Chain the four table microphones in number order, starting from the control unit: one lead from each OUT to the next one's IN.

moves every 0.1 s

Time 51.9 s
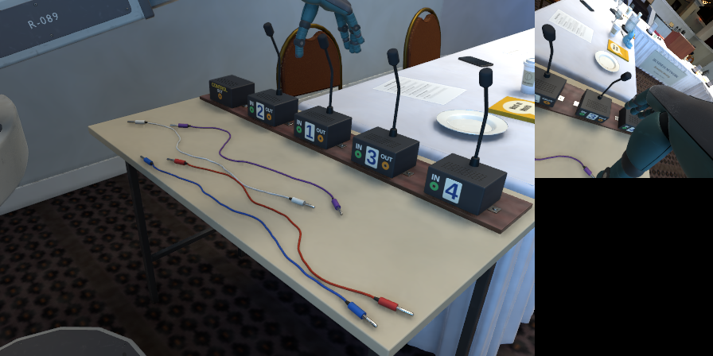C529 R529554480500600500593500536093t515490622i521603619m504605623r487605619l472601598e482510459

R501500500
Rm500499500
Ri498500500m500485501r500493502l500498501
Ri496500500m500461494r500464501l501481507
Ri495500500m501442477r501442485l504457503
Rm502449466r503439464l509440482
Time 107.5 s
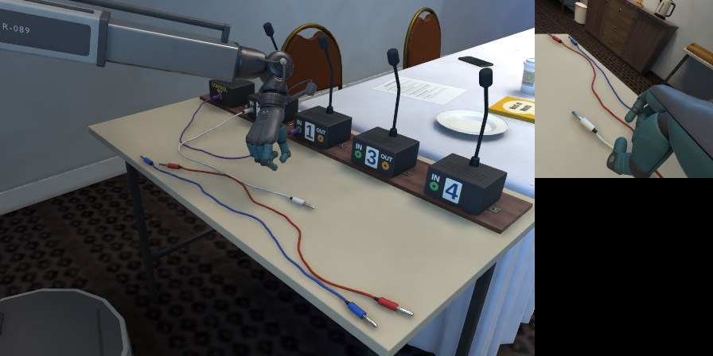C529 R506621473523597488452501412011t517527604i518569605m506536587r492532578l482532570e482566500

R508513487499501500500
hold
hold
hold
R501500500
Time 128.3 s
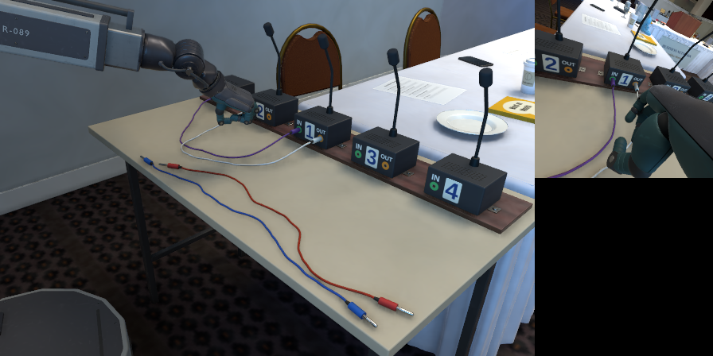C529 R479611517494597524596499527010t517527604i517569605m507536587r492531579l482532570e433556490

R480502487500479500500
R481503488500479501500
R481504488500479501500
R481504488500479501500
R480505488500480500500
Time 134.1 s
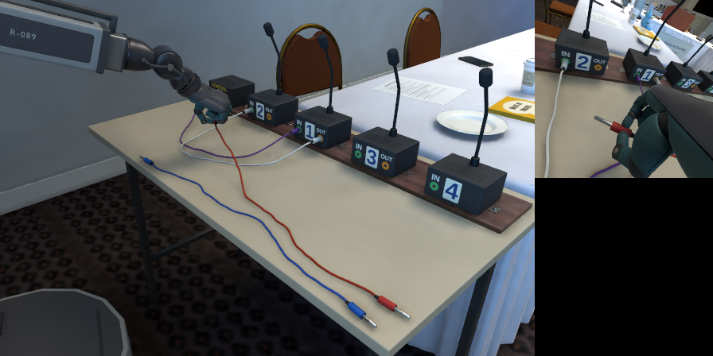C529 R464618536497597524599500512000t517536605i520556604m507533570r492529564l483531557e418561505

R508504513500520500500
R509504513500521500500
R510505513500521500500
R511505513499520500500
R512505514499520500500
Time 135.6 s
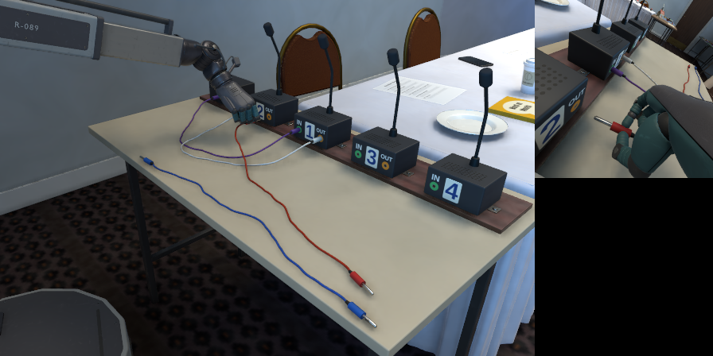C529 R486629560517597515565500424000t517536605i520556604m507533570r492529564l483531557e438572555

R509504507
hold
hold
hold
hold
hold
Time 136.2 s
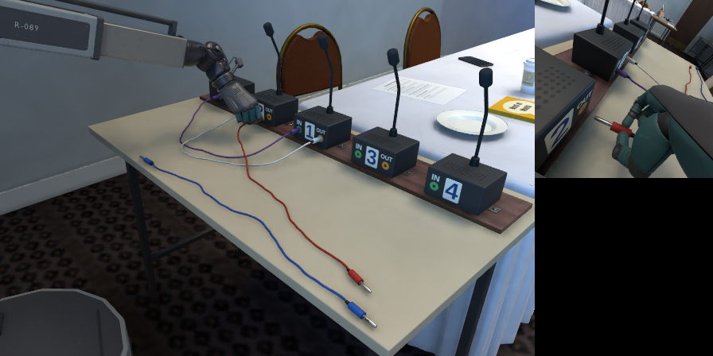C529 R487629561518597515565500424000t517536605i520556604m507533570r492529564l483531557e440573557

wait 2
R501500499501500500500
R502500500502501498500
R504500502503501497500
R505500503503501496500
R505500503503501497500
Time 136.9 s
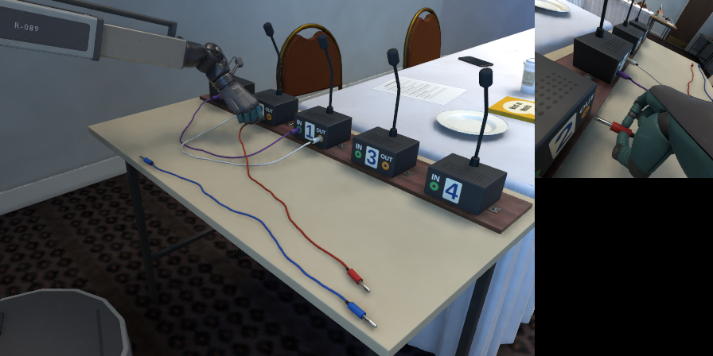C529 R489629562522596518564500424000t517536605i520556604m507533570r492529564l483531557e440574556

R505500503503501497500
R505500503
R505500503501500499500
R504500503
R504500502
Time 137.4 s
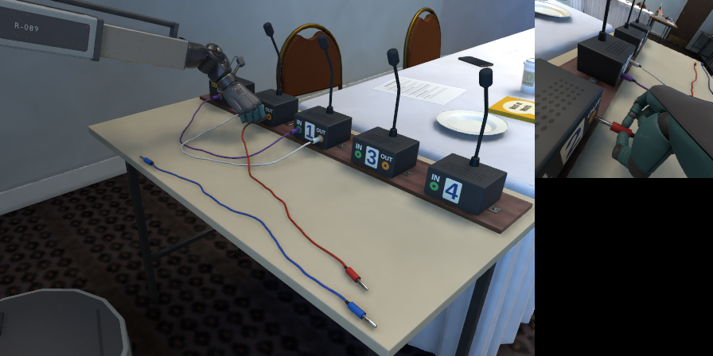C529 R491629564524595521564500423000t517536605i520556604m507533570r492529564l483531557e441574557

R503500501
R503500501
R504500502
R504500502
R504500502
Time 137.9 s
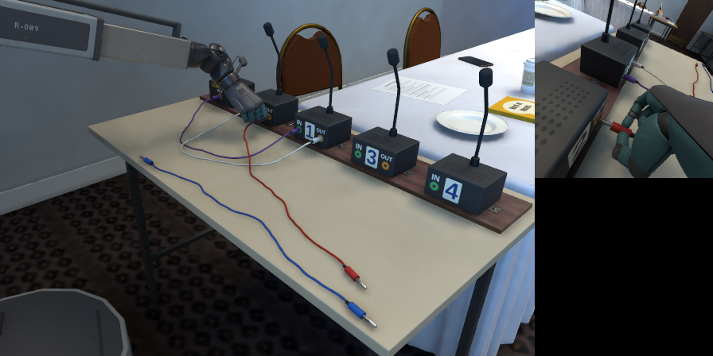C529 R493629565524595521564500423000t517536605i520556604m507533570r492529564l483531557e442575558

R503500502
hold
R501500500
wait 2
R503500501
R505499503t503520485i504482484
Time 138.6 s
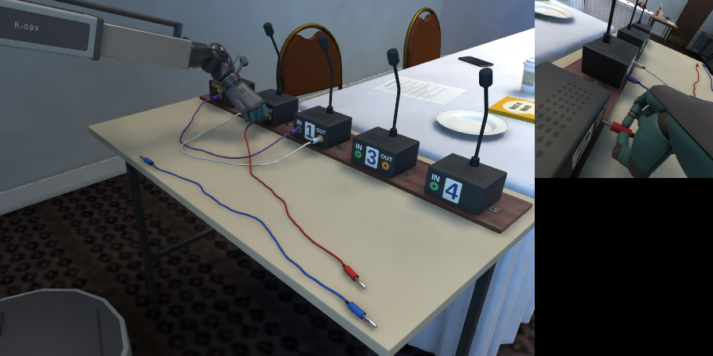C529 R493629566524595521564500423000t516536605i520556604m507533570r492529564l483531557e443575559

R507499505
R507500506
R508500506
R507500506
R508500507
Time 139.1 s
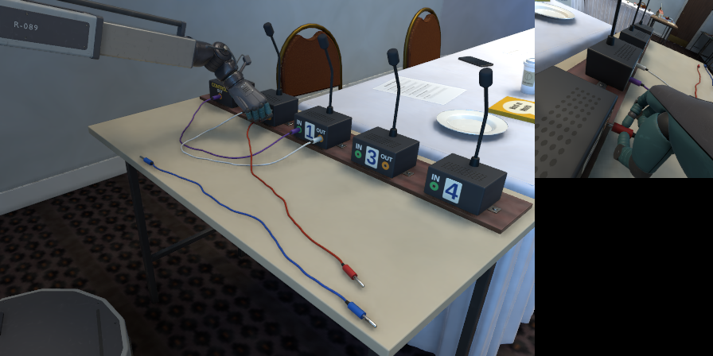C529 R495629567524595521564500423000t515537605i519556604m507533570r492529564l483531557e445575561

R510500509
R511500509
R511500509
R509500507500500500500
hold
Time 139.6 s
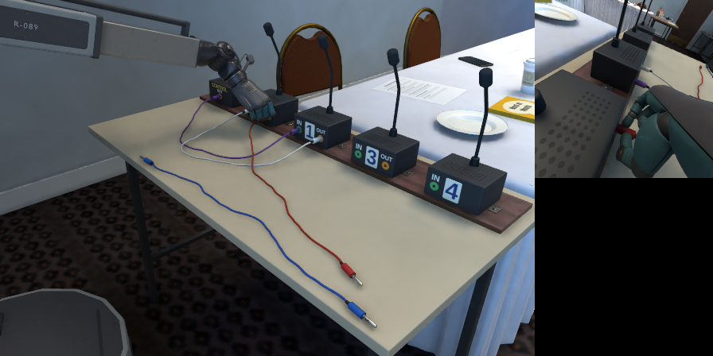C529 R498629570525595521564500423000t512537604i519556604m507533570r492529564l483531557e448575564

hold
R506499505
R508499506
R508499506
hold
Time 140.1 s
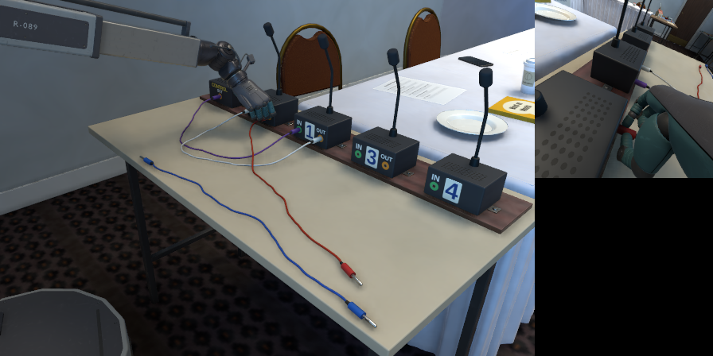C529 R498629570525595520563500422000t511537604i519557604m507533570r492529564l483531557e448575564

hold
R504499503t505511494i502489493
R502499501t501500500i501500500r500500501
R501499500t500499500i500501500r500500499
R500500499i499501500r500500499
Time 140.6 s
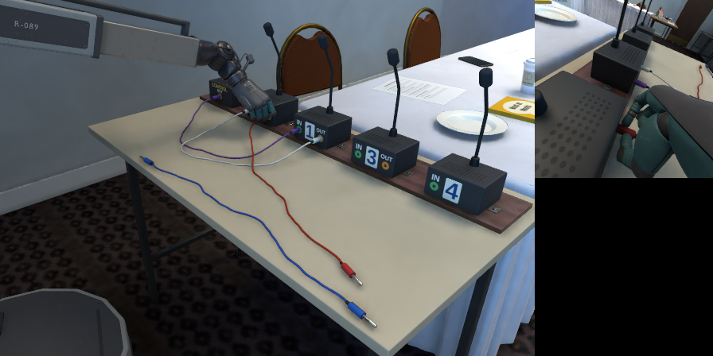C529 R498629570525595521564500423000t511536605i520558604m507533570r492529565l483531557e447575564

Rt500499500i499501500r500500499
Rt500498500
Rt500495499i499505501m500500501r500500501l500500501
R500500499t503490500i498510501m500501508r499501505l500500502
R497500496t505491499i498512501m500500509r499501506l500500509
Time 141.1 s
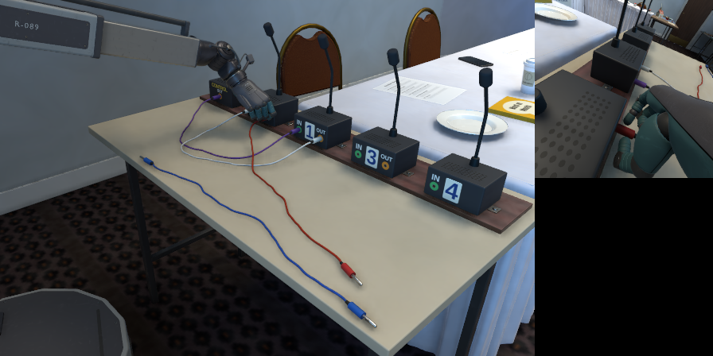C529 R497629570525595521564500423006t512529605i518565605m507533574r492529567l483531558e447575563

R495500494t505496499i499506500m500500508l500500506
R496499495i500501500m500501506r500500506l500501509
Rt502501500m499503508r500500505l500501506
Rl500501506
Rm500501503r500501502l500501502
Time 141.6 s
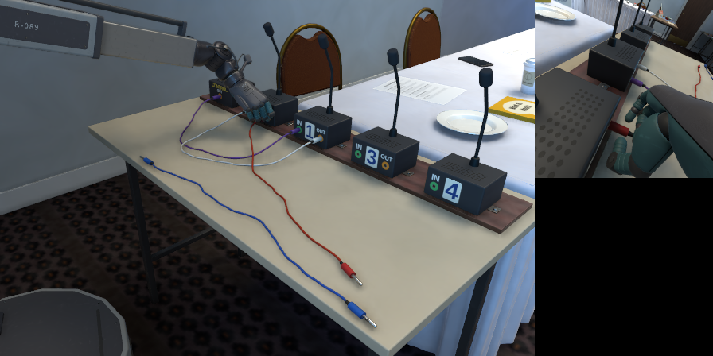C529 R496629568525595521564500423010t517527604i518569605m506535585r492530576l482531568e445574562

R500499499m500501502r500501501l500501502
R497492495r499501501l500501502
R494483489
R492475477500504500500
R490472467500508500500
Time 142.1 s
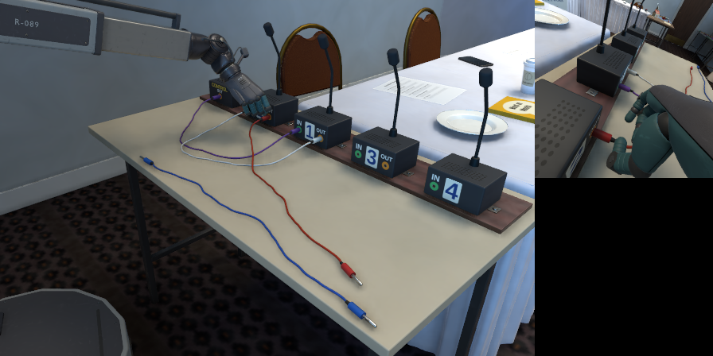C529 R493621562525595520561500421010t517527604i518569605m506536587r491531578l482532570e443569558

R491477461500513501500
R493483461499517501500
R495488461499519501500
R495491461499520501500
R497494461499519501500
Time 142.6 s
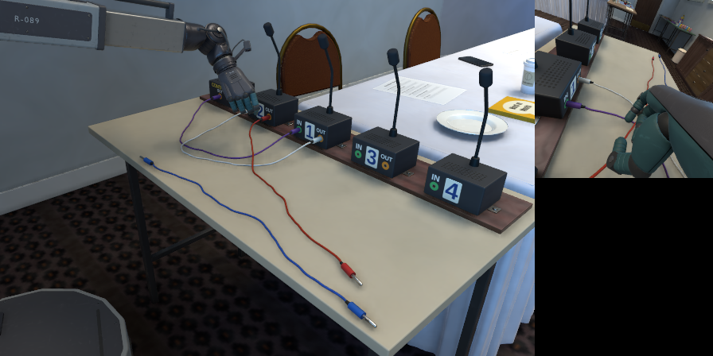C529 R489613541529595511534500406010t517527604i518569605m506536587r491531578l482532570e442561547

R497495462499519501500
R498497461500519501500
R498498461500519501500
R498499461499520501500
R498500461499520501500
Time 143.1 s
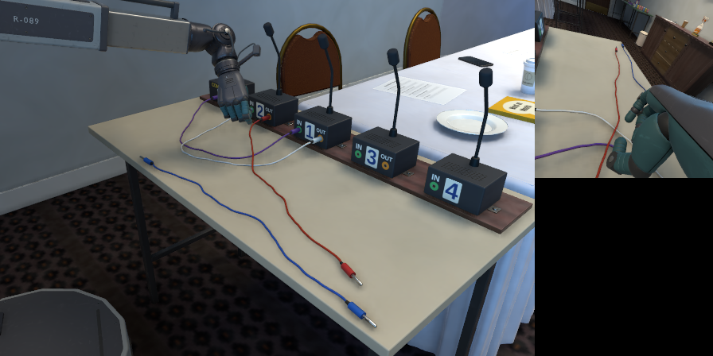C529 R487612521530595500500500400010t517527604i518569605m506536587r491531578l482532570e448559537

R499501461500519501500
R499501461500519501500
R500502461500519501500
R500503461500519501500
R500503460500519501500
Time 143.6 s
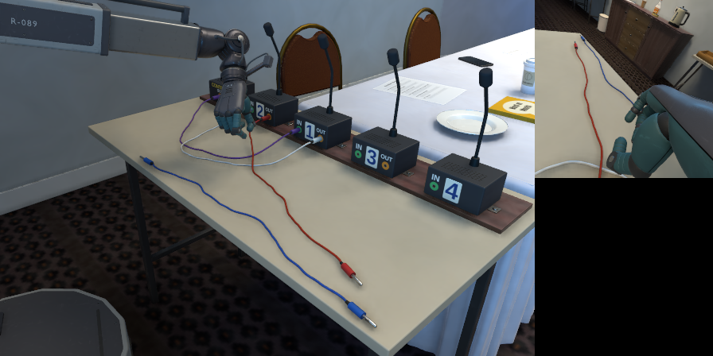C529 R487613500527596491466501406010t517527604i518569605m506536587r491531578l482532570e456559524

R499503461500519501500
R500504461500519502500
R500505462500519502500
R501505461500519501500
R500505461500519501500
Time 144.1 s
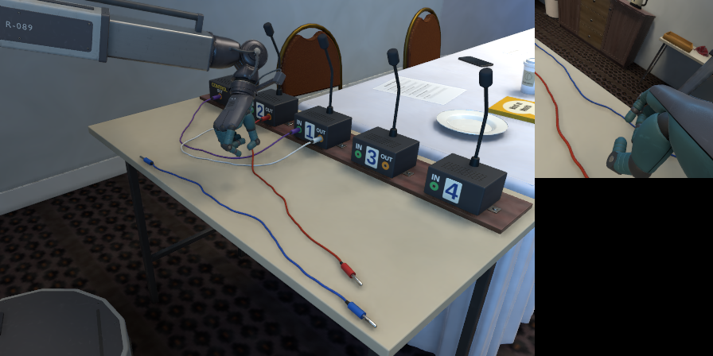C529 R486615480521596484436501423010t517527604i518569605m506536587r491531578l482532570e466561507

R500506461500519501500
R501507461500519501500
R501507461500519501500
R501508460500518501500
R501510458500516500500
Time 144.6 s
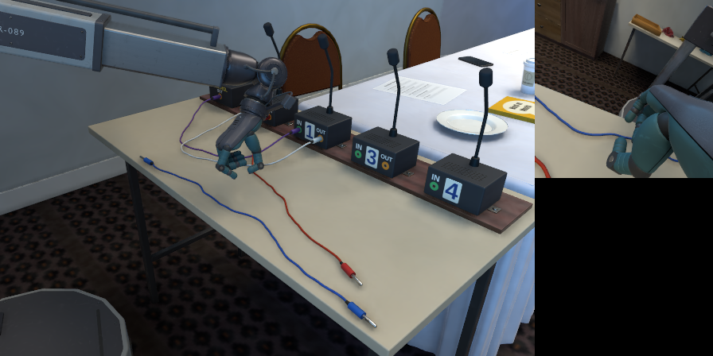C529 R486619459513597478414500448010t517527604i518569605m506536587r491531578l482532570e477564487

R501512457500513500500
R500513464500507500500
R500512474
R500507487
R501503496
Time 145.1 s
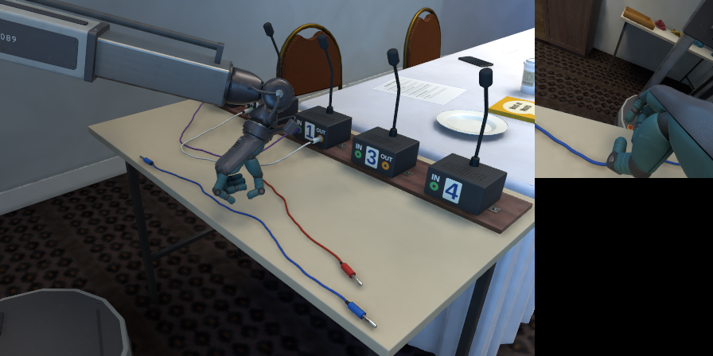C529 R485624445511597478410501456010t517527604i518569605m506536587r491531578l482532570e480569471

hold
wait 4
R500500501
hold
hold
hold
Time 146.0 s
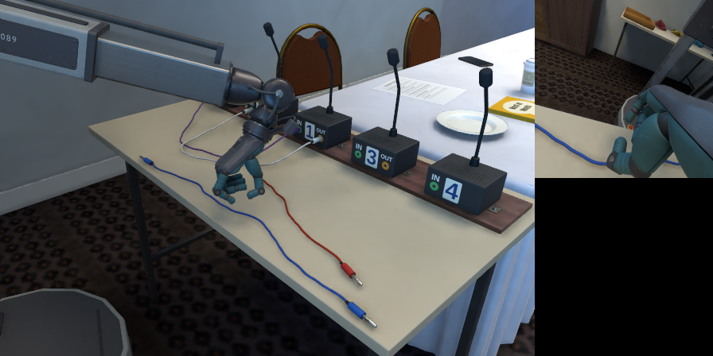C529 R485624445511597477410500456010t517527604i518569605m506536587r491531578l482532570e480569471

B501497500
B507489500
B515478500
B523467500
B529458500
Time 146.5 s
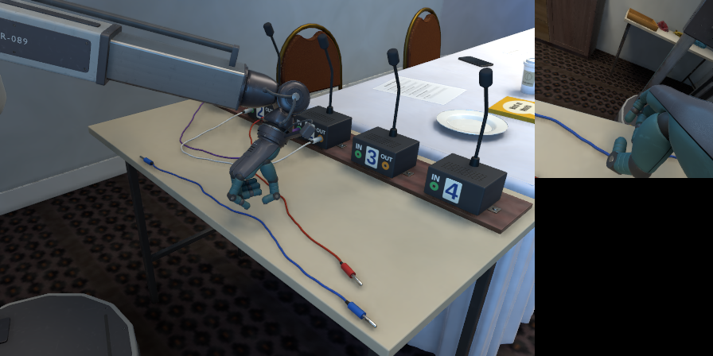C529 R495624438512597477410500456010t517527604i518569605m506536587r491531578l482532570e488569466

B534451500
B536448500
B537448500
B535451500
B530457500
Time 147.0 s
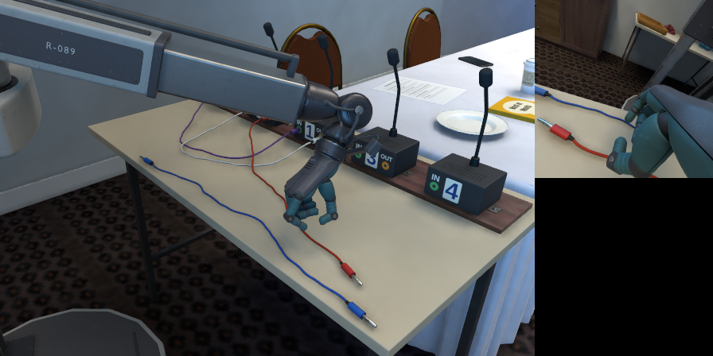C529 R522625420511597477410500456010t517527604i518569605m506536587r491531578l482532570e514569448

B524465500
B517475500
B509487500
hold
hold
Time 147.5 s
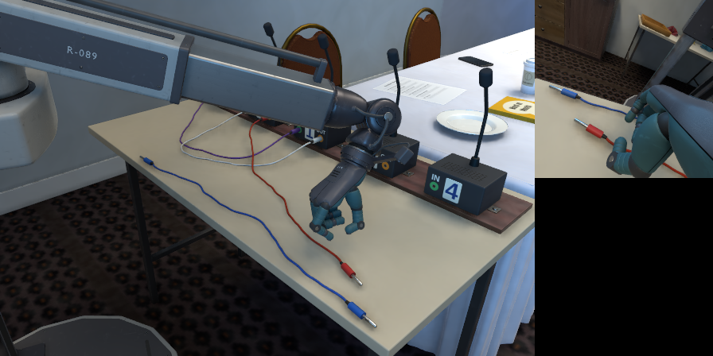C529 R531624415511597477410500456010t517527604i518569605m506536587r491531578l482532570e525569441

hold
hold
R504508491
R507516482500501500500
R508523479500502500500
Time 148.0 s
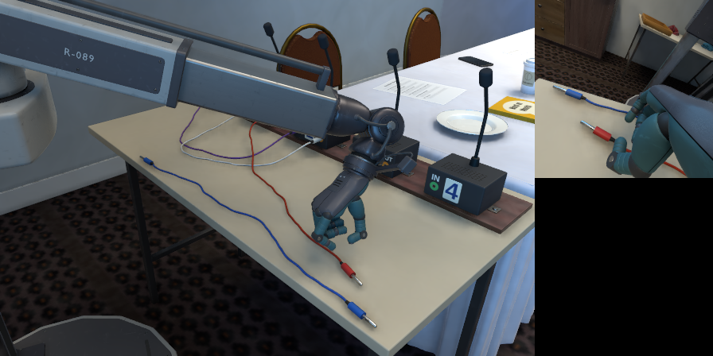C529 R532629410511597477410500457010t517527604i518569605m506536587r491531578l482532570e527572438

R507526483499502500500t500502500i500498500
R505524490t500505500i500495499
R502519496
R501511499i501495499
Rt500502500i501495500
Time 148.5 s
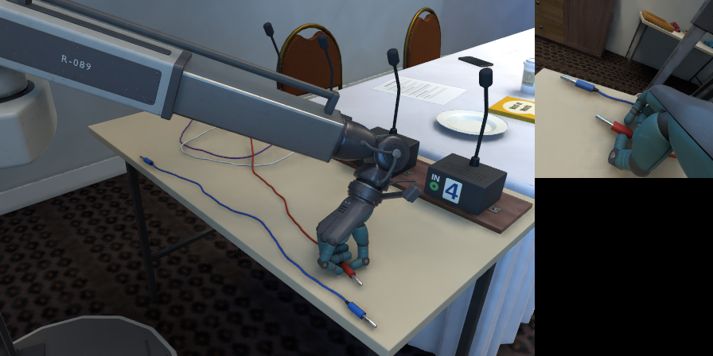C529 R534638406511597476409500458003t517532604i518563604m506536587r491531578l482532570e529582433

hold
Rt500502500i500495499
Rt500503500i500495499
Rt500503500i500495499
Rt501502498i501497498
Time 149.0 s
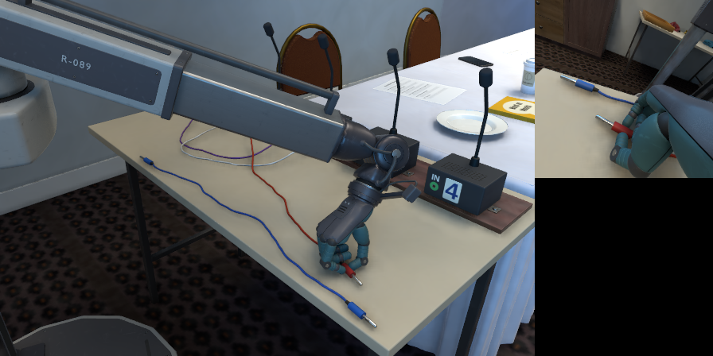C529 R534638406511597476409500458000t517534605i519558604m506536587r491531578l482532570e529582433

Rt501509495i502491494m500499497r501499496l501500498
Rt502516490i503486489m500498496l501499496
Rt502517489i504484488m500498496r500499496l502499496
R501500501t502519488i503483488m500498496r500499496l502499496
Ri503484489m500498496r500499496l502500496
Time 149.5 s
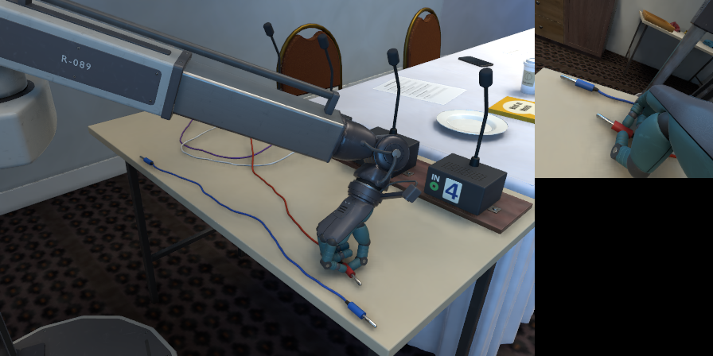C529 R534638406511597476409500458000t518536604i520556602m506534582r492530574l483531565e529582434

Rm500499496r500499496l501499496
Rt502519487m500499496r500499496l501499496
Rt502519486m500499496r500499496l500499496
Rm500499496r500499496
R500494501m501499496r500499496
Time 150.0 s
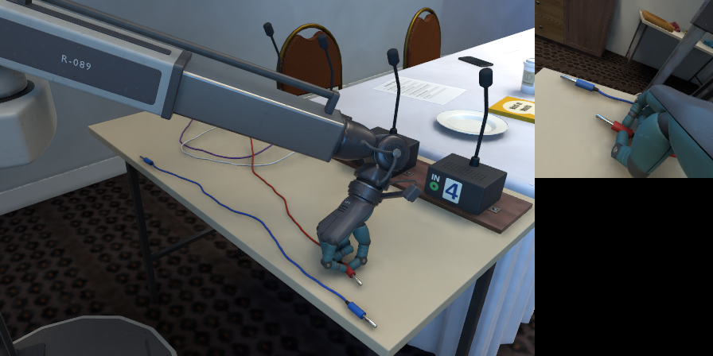C529 R534638407511597476409500458000t518536605i520556603m506532575r492528568l484530559e530582434

R500482503m501500496r500500496l500501499
R498471509500496500500
R496465519500490500500
R495468525500485500500m500500497r500500497
R495475527500481500500
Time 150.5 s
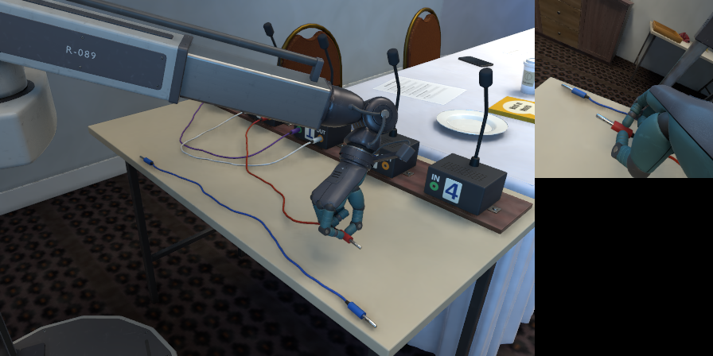C529 R533623415515597479417500444000t518537605i520556603m507532571r492528565l483531557e524569441

R495484528500480501500
R496488529500480501500
R497491530501480500500
R496494530501480500500
R497496530500480500500
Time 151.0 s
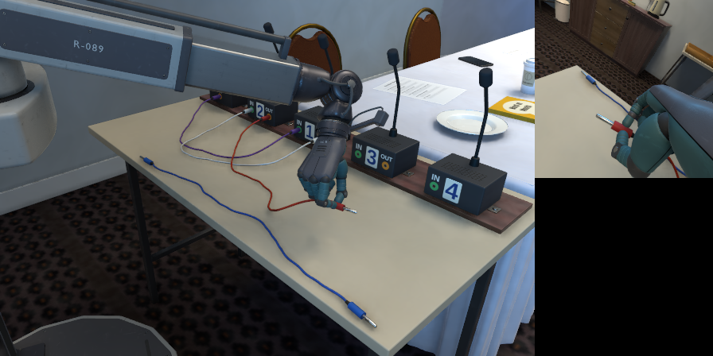C529 R530618430520597486442500418000t518537605i520556603m507532570r492528565l483531557e511563457

R497497531500480500500
R498498531500480500500
R498500531500480500500
R499501531501480500500
R499501531501480500500
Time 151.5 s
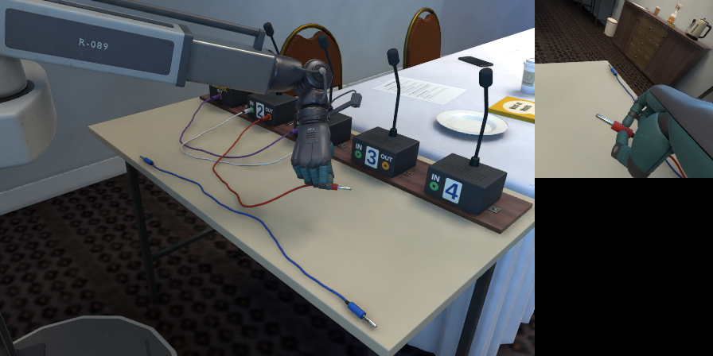C529 R529617447524597494475500403000t518537605i520556603m507532570r492528565l483531557e499562470

R500502531500480500500
R501503531500480501500t502519484i503484489m500501500r500501498l501500500
R502505530500480501500
R503505530501480500500
R504506530501480500500
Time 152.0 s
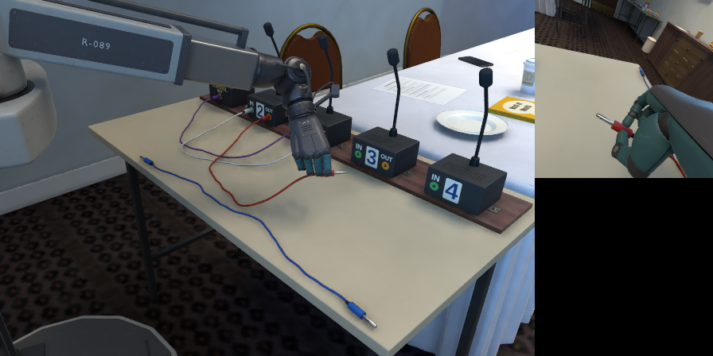C529 R530619464524597502512500401000t518537605i519556604m507533570r492529564l483531556e490564480

R505506529501480500500
R505507530500479500500
R506507529500480500500
R508508529501480500500
R510509528501480500500
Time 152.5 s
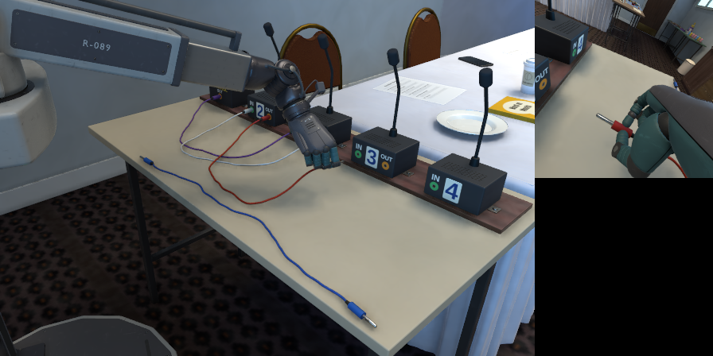C529 R533623480521597511547500412000t518537605i519557604m507533570r492529564l483531556e486567486

R513511529500480500500
R518512531500482500500
R520513530501486500500
R520512524501493500500
R515508516
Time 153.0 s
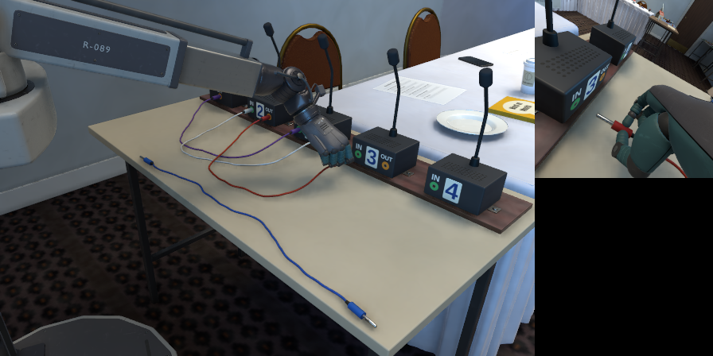C529 R542629494518597515566500425000t518537605i519557604m507533570r492529564l483531556e491572493

R508504507
hold
hold
hold
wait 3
R502500500i503484490
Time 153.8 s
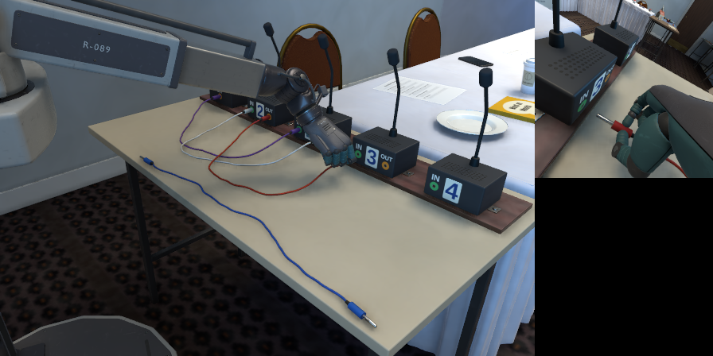C529 R543630495518597515566500425000t518537605i519557604m507533570r492529564l483531556e492573495

R503499501500499501500
R505499502
R505499503
R505500503500499500500
R505500503
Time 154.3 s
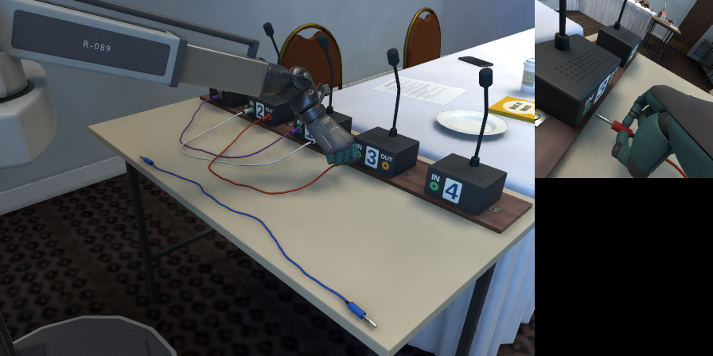C529 R545629496517597516567500426000t518537605i519557604m507533570r492529564l483531556e494573496

R505499503
R505499503
R504500503
R504500503
R504500502t502519483
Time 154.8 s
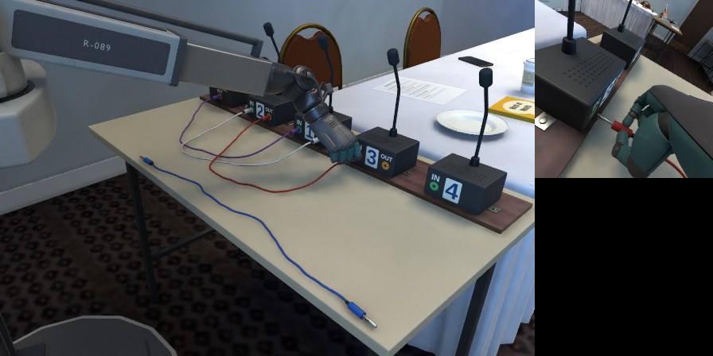C529 R547629498517597516567500426000t518537605i519557604m507533570r492529564l483531556e496573498

R504500502
R504500502
R503500502
R503500502
R504500502
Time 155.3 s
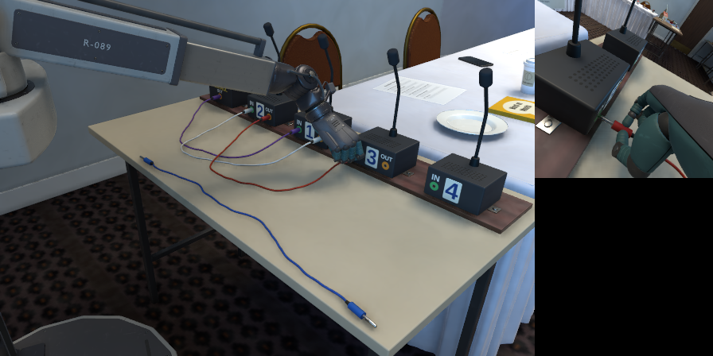C529 R548629499517597516567500426000t518537605i519557604m507533570r492529564l483531556e498573499

R504500502
R503500502
hold
hold
R501500500
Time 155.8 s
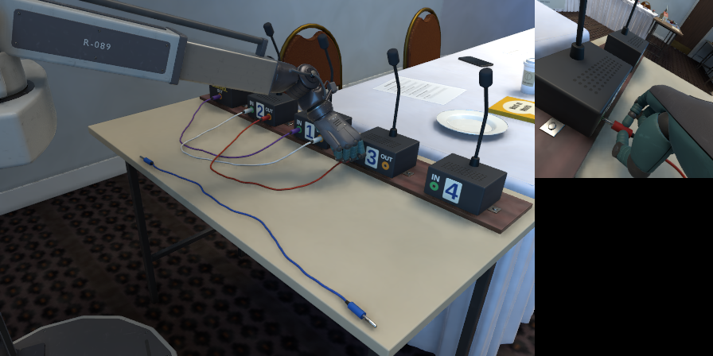C529 R549629500517597516567500426000t518537605i519557604m507533570r492529564l483531556e499573500

R503500501t503520482i504483489
R504500503
R505500504
R507500505
R507500506
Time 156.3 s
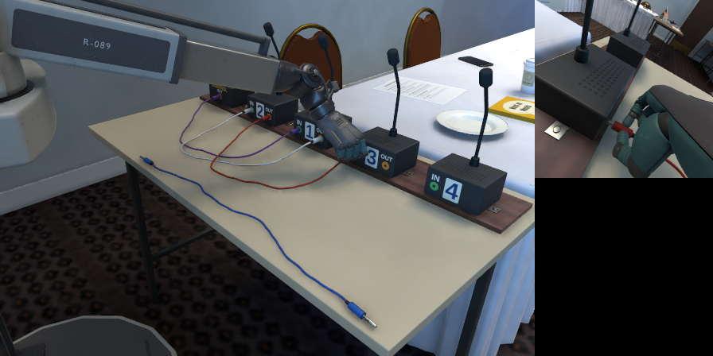C529 R551629502517597516567500426000t517537605i519557604m507533570r492529564l483531556e501573501

R507500506
R507500506
R508501507
R510501508t505518485i505481484
R511500510
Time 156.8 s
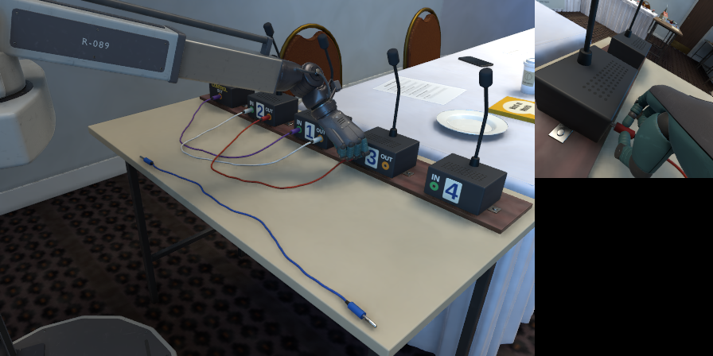C529 R552629503517597516567500425000t514538605i519557604m507533570r492529564l483531556e502573502

R512500510
R512500510
R508500507
hold
hold
R504500503t503510493i502489493r500500499
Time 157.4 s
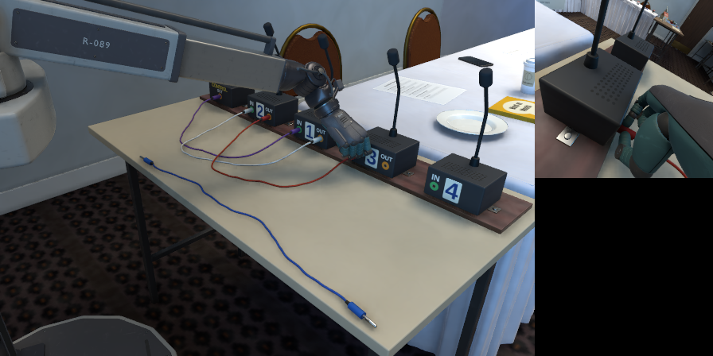C529 R554629504517597516567500425000t514538605i519557604m507533570r492529564l483531556e504573504

R501500501499499500500t500501500i500501500r500499500
R501500500t500499500r499500500
R500500500r500500499
Rt500499499i499500500r500501500
R500501499t500498500
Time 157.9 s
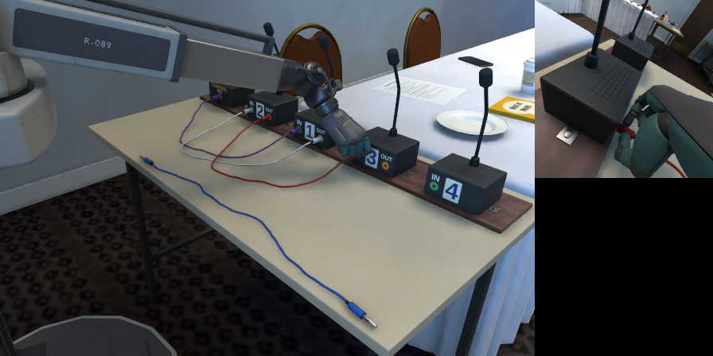C529 R554629504517597515567500426000t514536605i519559605m507533570r493529565l483531557e503573504

Rt500495500i499504501m500500501l500500501
Rt502492500i499509501m499502505r499501504l499500505
R498500497t502492499i498512500m499501510r499501506l500499507
R496500496t503495499i499507500m499502512l499501507
R497500496i500501500m500501507l500501504
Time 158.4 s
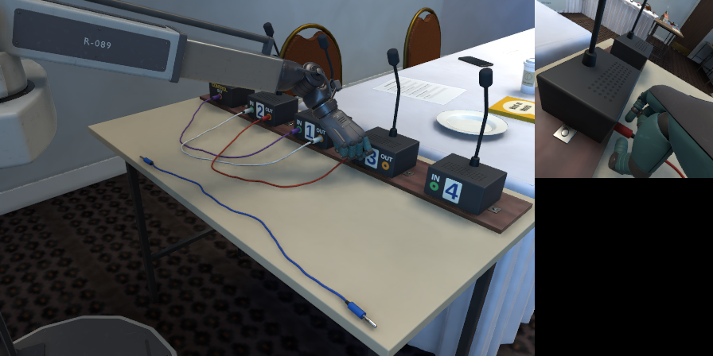C529 R553629503517597515567500426010t516527604i517570605m507534579r492530571l483530563e502573503

Rt501500500m500502504r500501503l500501503
Rm500501503r500501503l500501503
Rm500501504r500501503
R500498499m500501503r499501503l500501502
R497491495m500501503l500501502
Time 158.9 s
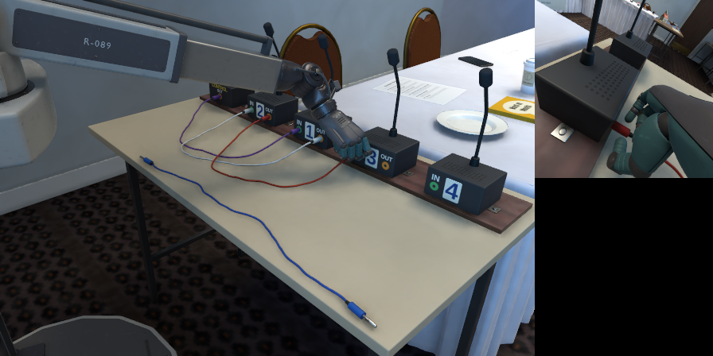C529 R552629503517597515567500426010t517527604i518569605m507536585r492531575l482532566e502573502

R493482489r500500502l500501502
R489474478500504500500
R486470468501509500500r500500501
R485474462501514500500l500500503
R487480460500518500500
